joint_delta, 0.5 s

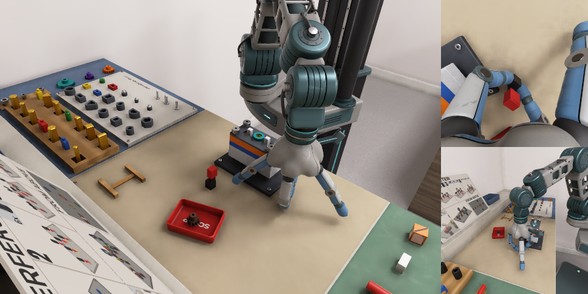R joints -26 -42 25 96 0 59 27, 365 451 22, 0 0 -100, 76 65 0, 12, tips 0 -15 156, 115 0 146, 0 16 157, -115 0 146. Torso joints 518. Base. Camera 740 841 537, -38 -71 -60, -89 45 3

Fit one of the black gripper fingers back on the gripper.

R493509475481500544515488t500512494i490500507m500480489r510500507 B500500500
